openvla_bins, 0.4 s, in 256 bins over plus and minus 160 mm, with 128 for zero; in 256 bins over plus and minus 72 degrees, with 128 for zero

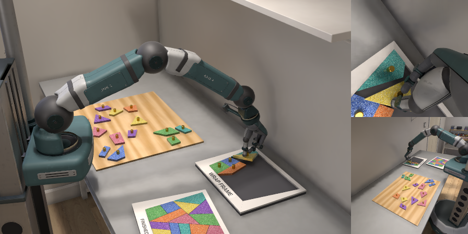R 275 129 1754, -19 95 23, 83 4 55, 6, tips 19 19 125, 20 40 114, 5 40 64. Base. Camera 985, -4 -89 -46

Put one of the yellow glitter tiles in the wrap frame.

131 131 128 131 136 134 0 129 128 128 128 128 128 128 128 128 128 128 128
